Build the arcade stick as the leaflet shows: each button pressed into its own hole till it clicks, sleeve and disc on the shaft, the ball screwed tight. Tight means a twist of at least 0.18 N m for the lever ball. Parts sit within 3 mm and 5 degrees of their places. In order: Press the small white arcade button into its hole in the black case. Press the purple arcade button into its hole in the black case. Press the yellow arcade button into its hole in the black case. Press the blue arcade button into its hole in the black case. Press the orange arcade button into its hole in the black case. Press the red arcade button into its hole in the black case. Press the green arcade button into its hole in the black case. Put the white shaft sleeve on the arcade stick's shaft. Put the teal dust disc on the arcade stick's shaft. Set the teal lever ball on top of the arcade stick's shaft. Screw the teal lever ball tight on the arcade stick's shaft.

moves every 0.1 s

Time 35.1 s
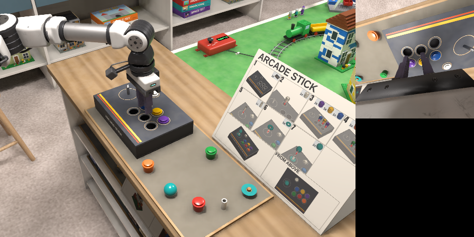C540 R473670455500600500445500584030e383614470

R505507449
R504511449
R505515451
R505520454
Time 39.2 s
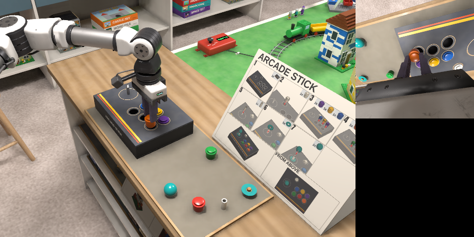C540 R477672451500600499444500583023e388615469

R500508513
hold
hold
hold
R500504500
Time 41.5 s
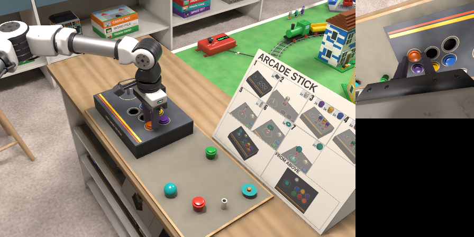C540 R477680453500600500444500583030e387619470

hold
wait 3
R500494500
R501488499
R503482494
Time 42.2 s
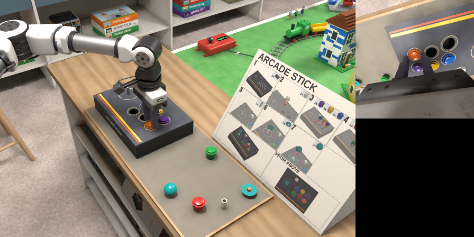C540 R477678453500600500444500583030e387618470

R507481485
R514484472
R521490460
R524497454
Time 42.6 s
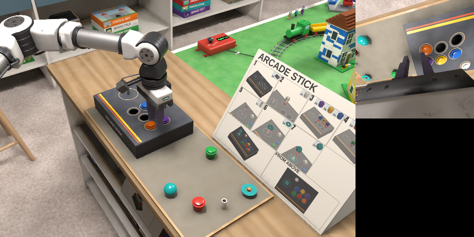C540 R482671443500600500444500583030e394614468

R524502452
R524505452
R525507453
R525509453
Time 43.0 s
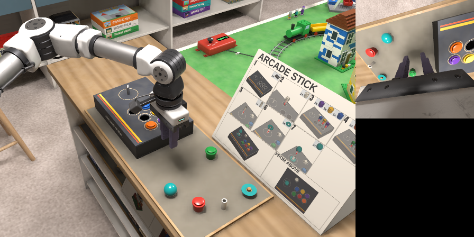C540 R491673423499600500444500583030e410614463

R524511453e538508482
R524512454e536510481
R524514454500501499500
R523515455
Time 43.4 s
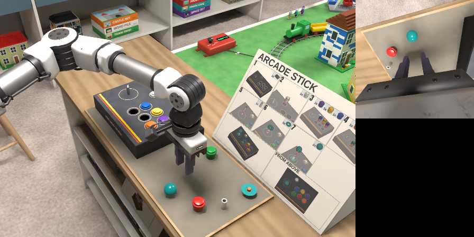C540 R501678404500600500445500583030e425617454

R521516458
R517514467
R512511477
R506506489
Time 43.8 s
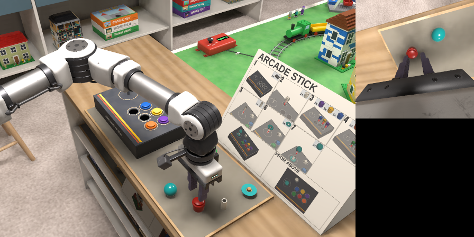C540 R508683390500600500445500584030e436620446

R502503497
hold
R500500500
R500501500
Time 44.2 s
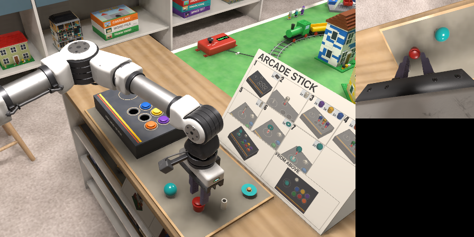C540 R508684389500600500445500584030e437620445

R500504500
R500509500
R500511500
R500510499
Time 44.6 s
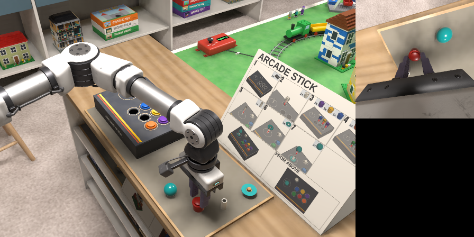C540 R508687389500600500445500584030e437622445

R500507500
hold
hold
R500501500500499500470
hold
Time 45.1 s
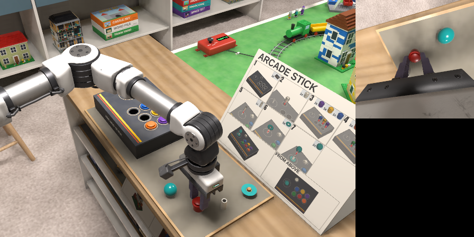C540 R508689389500600500445500583030e437623445

R500501500500500500500
hold
hold
hold
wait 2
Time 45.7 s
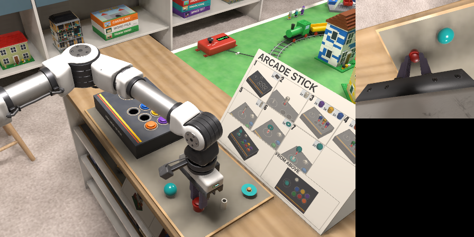C540 R508689389500600500445500583024e437623445

R501496500
R500491501
R495488510
R489488520
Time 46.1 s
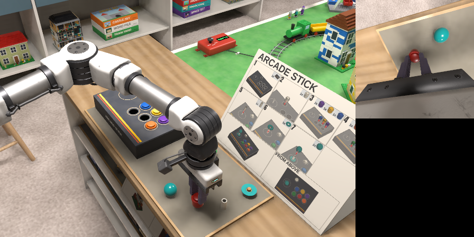C540 R508686390500600500445500583024e436621446

R483485532
R478482540
R476480546
R476480546
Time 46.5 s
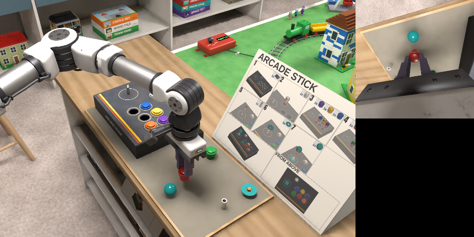C540 R499678408501600500445501583024e423617456

R476481546
R475481546
R475482547
R475484547
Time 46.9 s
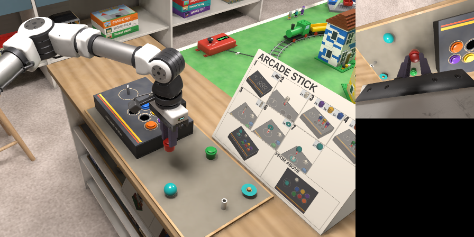C540 R489670427501600500445501583024e407614464

R475485547
R475487548
R475490549
R475494549
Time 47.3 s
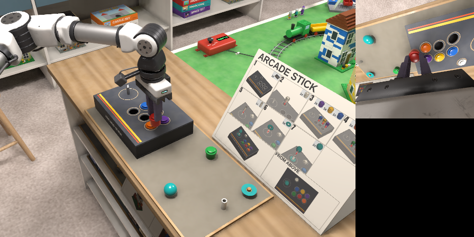C540 R479666447500600500445501583024e392612468

R475503547
R477512543
R484519530
R492521515
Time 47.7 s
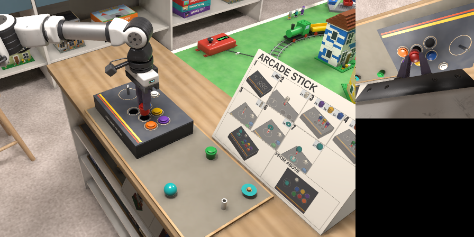C540 R471671462500600499445501583024e381615470

R498514505
hold
R500500500
hold
hold
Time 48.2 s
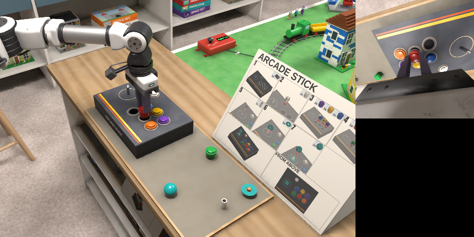C540 R471673463500600500445500583024e380616470

R500504500
R500509500
R500513500
R501515500
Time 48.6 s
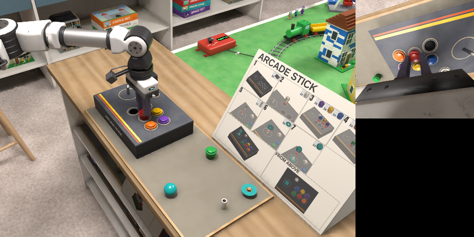C540 R471677463500600500445500583024e380618471

R500516500
R500514500
R500508500
hold
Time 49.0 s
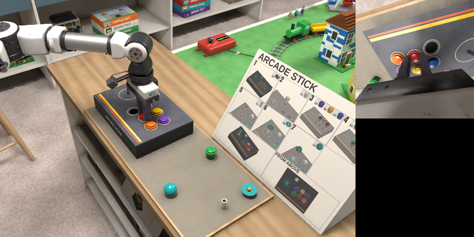C540 R471680463500600500445500583024e380620471

R500501500
R500499500
R500498500
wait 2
R500498500500500500515
R500498500500500500507
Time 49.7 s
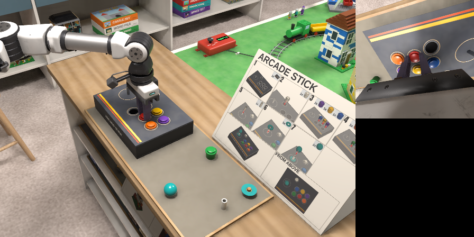C540 R471680463500600500445500583024e380620471

hold
hold
hold
hold
hold
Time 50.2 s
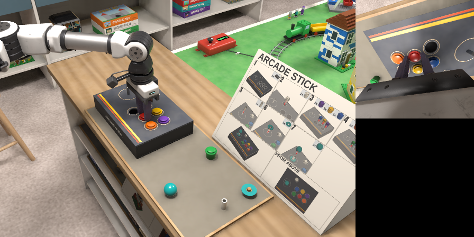C540 R471680463500600500445500583031e380619471

hold
R500494499
R501488499
R506479496
R514476492
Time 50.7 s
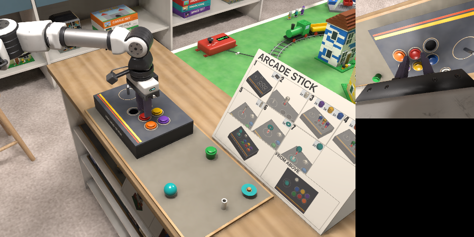C540 R472675462500600500445500583031e381617470

R530482483
R544493475e547499492
R551504471e553505489
R551512471
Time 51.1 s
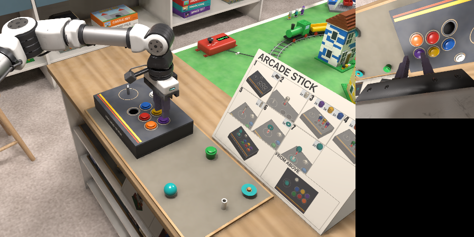C540 R485671455500600500445500583031e398616467

R550516471
R550519471
R549521472
R547521474
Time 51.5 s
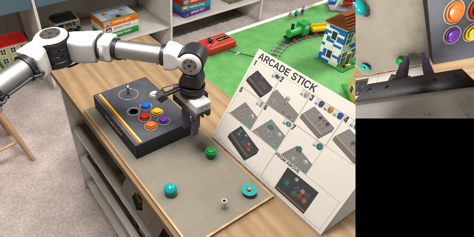C540 R507679441499600500445500583031e419619459

R539517478
R528513484
R515507492
hold
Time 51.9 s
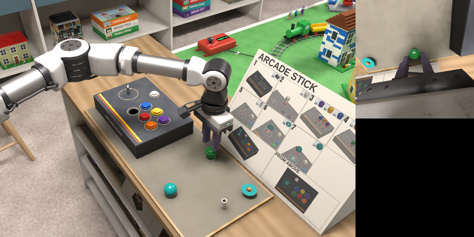C540 R519684434499600500445500583031e430622451

hold
hold
R500505501
R501510500
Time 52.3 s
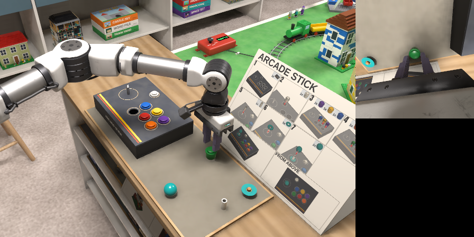C540 R520685434500600500445500583031e430623451

R501512500
R500510500
R500507500
R500504500
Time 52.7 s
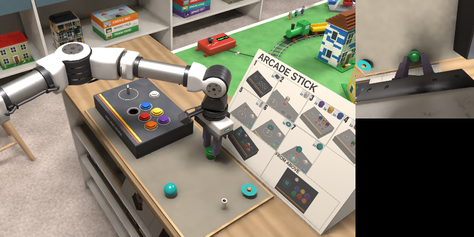C540 R520689434500600500445500583031e431625451

hold
R500501500500500500470
hold
hold
hold
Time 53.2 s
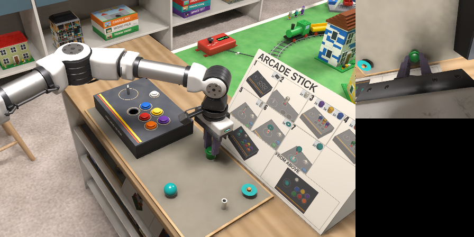C540 R520689434500600500445500583024e431625451

hold
hold
R500496500
R499490501
R495482503
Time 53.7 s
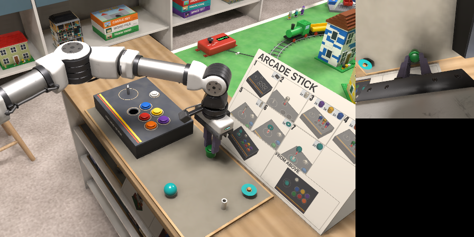C540 R520686435500600500445500583024e430624451

R488477507
R476474514
R465474522
R457476526
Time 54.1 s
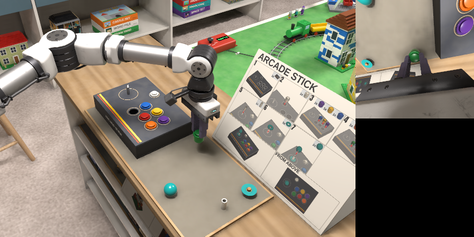C540 R509676441500600500445500583024e421619457

R455480527
R454483528
R453486528
R452488529
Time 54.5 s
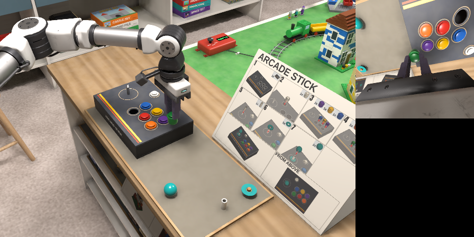C540 R490669453500600500445500583024e402614466

R453490529
R453492529
R453494528
R453500528
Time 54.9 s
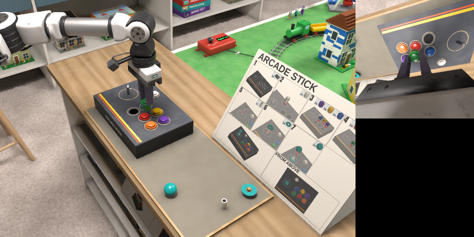C540 R471666465501600500445500583024e382613470

R457507526
R473516516e474514502
R490521506e490513501
R500516501e501509501
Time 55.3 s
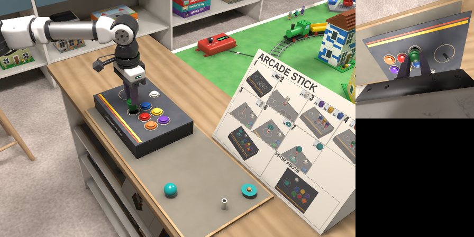C540 R462672470500600500445500583024e371617471

hold
R500500500
hold
hold
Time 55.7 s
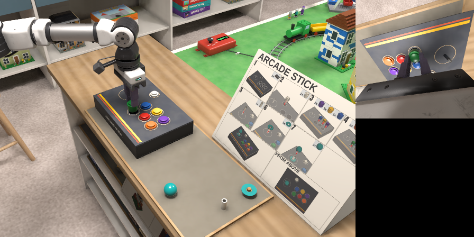C540 R462673470500600500445500583024e371618471

R501504500
R501508500
R500513500
R500515500
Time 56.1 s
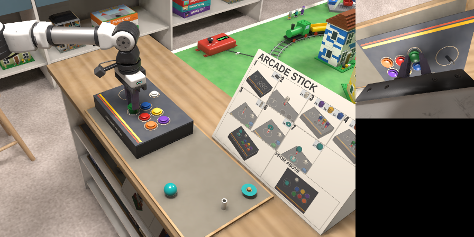C540 R462677470500600500445500583024e371619471

R500516500
R500514500
R500509500
hold
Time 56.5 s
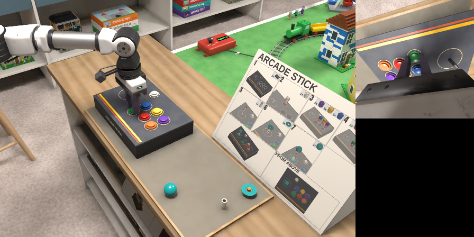C540 R462680470500600500445500583024e371621471

R500502500
R499499500
hold
hold
R500499500500500500515
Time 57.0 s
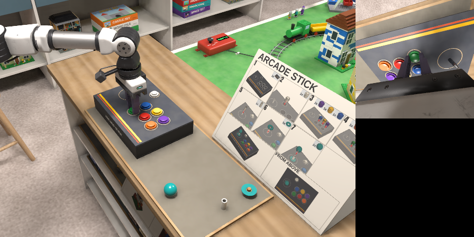C540 R462680470500600500445500583024e371621471

R500499500500500500507
hold
hold
hold
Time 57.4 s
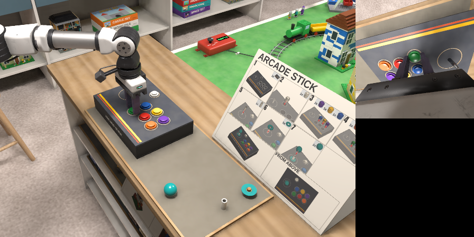C540 R462680470500600500445500583030e371621471

hold
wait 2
R500494500
R500487499
R505480494
